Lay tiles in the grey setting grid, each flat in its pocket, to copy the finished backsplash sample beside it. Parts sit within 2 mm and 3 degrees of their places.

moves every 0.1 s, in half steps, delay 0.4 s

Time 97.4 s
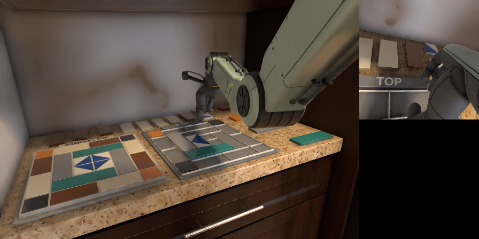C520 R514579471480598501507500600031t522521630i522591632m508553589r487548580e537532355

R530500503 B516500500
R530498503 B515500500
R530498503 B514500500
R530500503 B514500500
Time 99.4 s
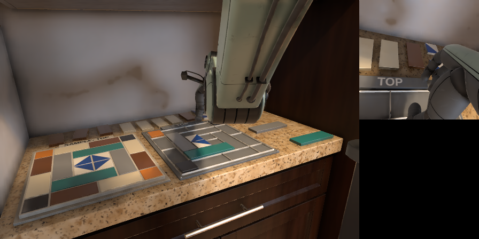C520 R514579471480598501507500600031t522521630i522591632m508553589r487548580e521529354

R510500502 B505500500
R508498499 B503500500
R506498499 B503500500
R506500499
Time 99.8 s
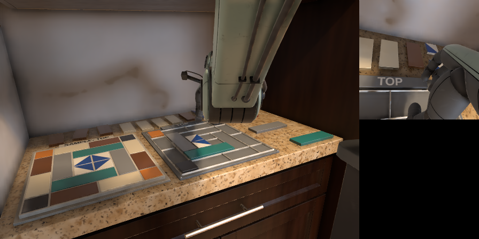C520 R513579471480598501507500600031t522521630i522591632m508553589r487548580e520528354

B501500500
hold
R502500500
R504500501
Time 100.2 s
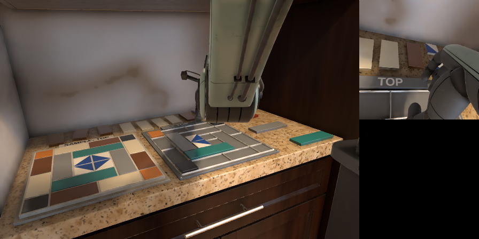C520 R513579471480598501507500600031t522521630i522591632m508553589r487548580e519528354

B501500499
R502500500 B501500498
R498500500 B500500496
R496500499 B499500496
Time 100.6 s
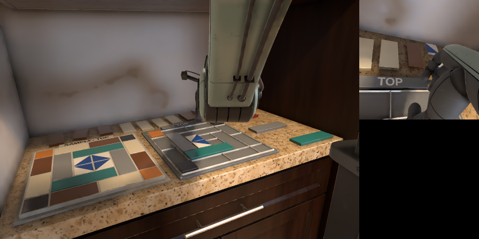C520 R514579471480598501507500600031t522521630i522591632m508553589r487548580e519528354

R494500499500498500500 B500500495
R492500499 B500500495
R488500498500498500500 B500500494
R486500498500498500500 B500500493
